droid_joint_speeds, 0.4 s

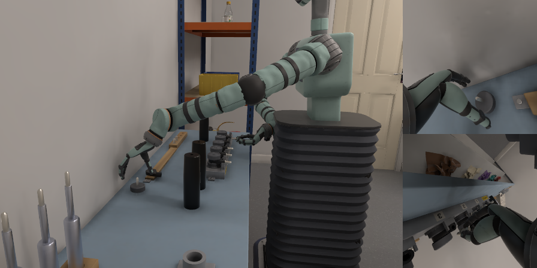R joints 44 28 -107 114 -24 -92 25, 321 -3 75, 100 -4 -3, 3 94 -35, 3, tips 13 31 104, 18 49 105, 4 45 105. L joints 58 48 -65 46 63 -50 70, 640 437 59, 0 0 -100, -87 -50 0, 81, tips 13 8 104, 18 -87 105, 3 -87 105. Torso joints 286. Base. Camera 285 1375 451, 14 -96 -25, -99 -15 1

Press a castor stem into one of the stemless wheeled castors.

[0.06, -0.03, -0.16, -0.15, -0.10, 0.10, -0.05, 1.00, 0.000, 0.000, 0.000, 0.000, 0.000, 0.000, 0.000, 0.000, 0.000, 0.00, 0.01, 0.00, 0.02, 0.00, -0.01, 0.01, 0.01, 0.000, 0.000, 0.000, 0.000, 0.000, 0.000, 0.000, 0.000, 0.000, -0.001, 0.000, 0.000, 0.000]
